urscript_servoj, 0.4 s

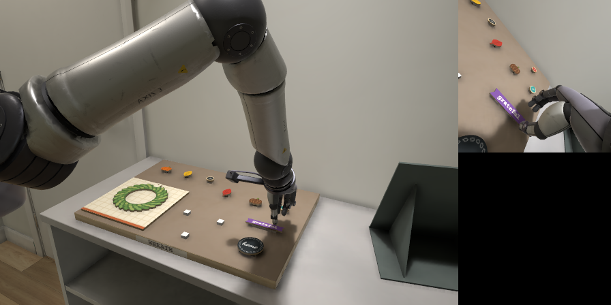R joints 143 45 -14 107 -24 6 -23, 475 -362 69, 0 0 -100, 100 -1 0, 28, tips 12 19 105, 20 60 105, 5 59 105, -8 34 55. Torso joints 775. Base. Camera -170 -552 495, 83 40 -38, 44 -90 0
servoj([2.4995, 0.7916, -0.2477, 1.8589, -0.4169, 0.1040, -0.3970])
rq_move(166)
set_thumb([0.012, 0.019, 0.105])
set_index([0.020, 0.060, 0.105])
set_middle([0.005, 0.059, 0.105])
set_ring([-0.008, 0.034, 0.055])
set_torso([0.775])
set_base([0.000, 0.000, 0.0000])

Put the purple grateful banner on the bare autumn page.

servoj([2.3716, 0.8064, -0.1846, 1.8314, -0.4232, 0.1743, -0.4050])
rq_move(194)
set_thumb([0.013, 0.025, 0.105])
set_index([0.020, 0.055, 0.105])
set_middle([0.005, 0.055, 0.105])
set_base([0.000, 0.000, -0.0002])
